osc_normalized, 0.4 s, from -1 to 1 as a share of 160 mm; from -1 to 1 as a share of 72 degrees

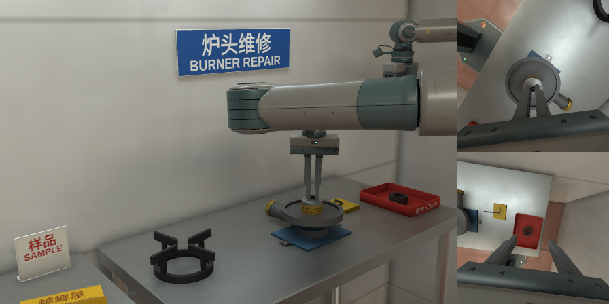R 586 -278 288, 0 0 -100, 0 -100 0, 84. L 556 150 119, 0 0 -100, 71 70 0, 12. Base. Camera -298 1096 559, 77 -59 -24, -61 -79 -2

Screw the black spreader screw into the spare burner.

[0.000, 0.000, 0.000, 0.000, 0.000, 0.000, -0.31, -0.001, -0.001, -0.006, 0.000, 0.000, -0.620, 1.00, 0.000, 0.000, 0.000]
